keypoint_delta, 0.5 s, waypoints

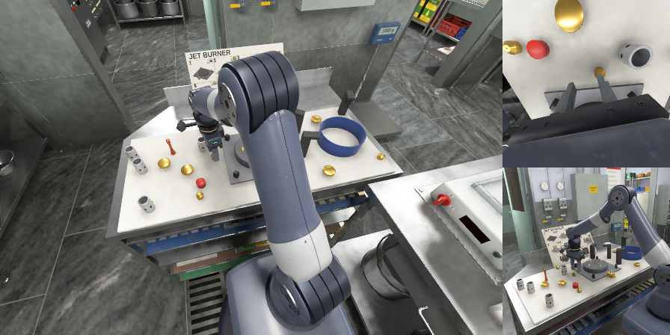R -137 575 513, -1 100 0, -41 0 91, 42. Base. Head -14 52. Camera 647, 0 79 61, 100 0 0

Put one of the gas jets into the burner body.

R492509527509501503494501496 B500500500
